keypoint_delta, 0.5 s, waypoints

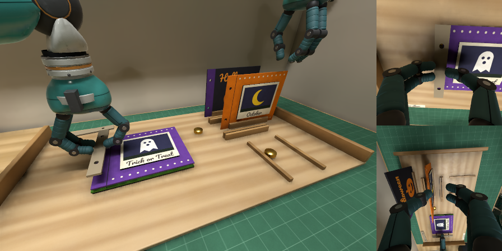R 239 37 401, 0 100 -1, 34 -1 -94, 26, tips 0 -22 145, 12 21 147, -12 21 146. L -182 199 249, -2 100 0, 94 1 33, 16, tips 0 19 129, 12 -15 131, -12 -14 130. Base. Head -19 30. Camera 245, 0 50 87, 100 0 0

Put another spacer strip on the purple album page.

R500500500502500496499500504t500500500i500500500m500499500 L500507500486501495513501505t500496498i500502499m500504498 B500500500
